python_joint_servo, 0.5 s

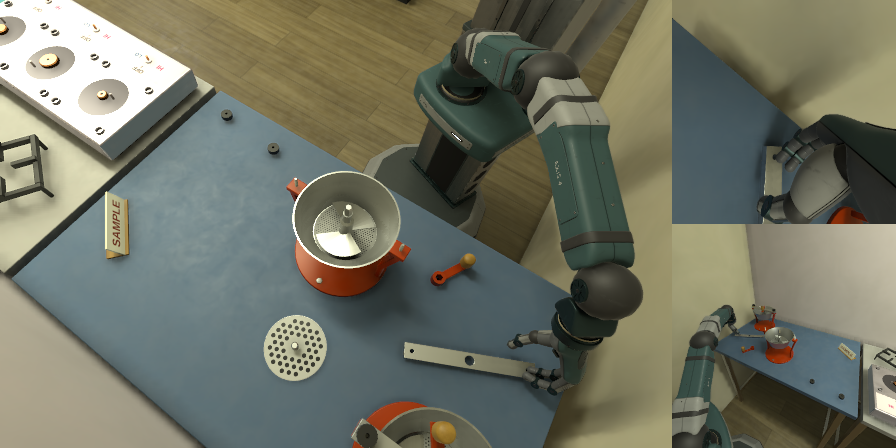R joints -56 51 47 58 -43, 464 581 41, 30 -29 -91, -1 95 -31, 43, tips 16 18 124, 21 77 126, 4 76 125. Torso joints 474. Camera 799 433 741, -26 -34 -90, -83 56 3
arm.servo_j([-0.980, 0.887, 0.824, 1.009, -0.746])
arm.gripper.move(0.043)
arm.move_thumb(0.016, 0.018, 0.124)
arm.move_index(0.021, 0.077, 0.126)
arm.move_middle(0.004, 0.076, 0.125)
torso.move(0.474)

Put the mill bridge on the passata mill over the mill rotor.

arm.servo_j([-0.906, 0.787, 0.935, 0.894, -0.395])
arm.move_index(0.021, 0.076, 0.126)
